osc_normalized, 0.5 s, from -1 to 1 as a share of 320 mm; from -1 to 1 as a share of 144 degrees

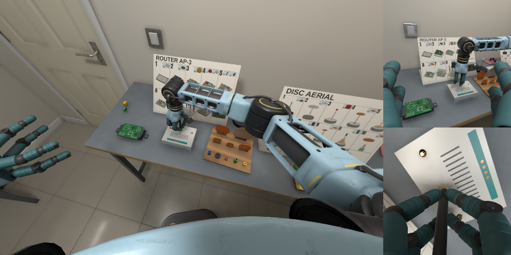R 524 0 916, 2 1 -100, -63 77 0, 4, tips 19 -14 130, 19 6 131, -19 4 130, -19 -6 130. L 339 303 1180, 71 -70 -7, -70 -71 7, 112, tips 19 66 131, 19 -66 131, -19 -66 131, -19 66 131. Base. Camera 123 -8 1456, 58 -9 -81, -14 -99 0

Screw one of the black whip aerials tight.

[0.010, -0.028, -0.001, -0.001, -0.001, -0.202, 1.00, 0.000, 0.018, -0.010, 0.000, -0.024, -0.028, 0.000, -0.022, -0.029, 0.000, 0.024, -0.030, 0.000, 0.000, 0.000, 0.000, 0.000, 0.000, -1.00, 0.000, 0.000, 0.000, 0.000, 0.000, 0.000, 0.000, 0.000, 0.000, 0.000, 0.000, 0.000, 0.000, 0.000, 0.000]
